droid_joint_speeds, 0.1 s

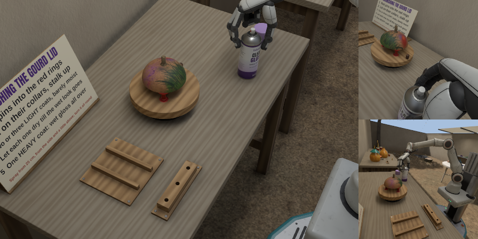R joints 45 25 82 16 89 -96, 568 -283 931, -10 30 -95, 95 31 0, 61, tips 21 23 177, 34 106 178, 8 106 178, -15 61 79, -31 60 72. Torso joints 368. Base. Camera 167 902 1920, 33 -58 -74, -87 -49 0

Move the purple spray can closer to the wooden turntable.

[0.00, 0.00, 0.00, 0.00, 0.00, 0.00, 0.53, 0.001, -0.010, 0.001, 0.002, 0.015, 0.002, 0.000, 0.025, 0.002, 0.000, 0.000, 0.000, 0.000, 0.000, 0.000, 0.000, 0.000, 0.000, 0.00]
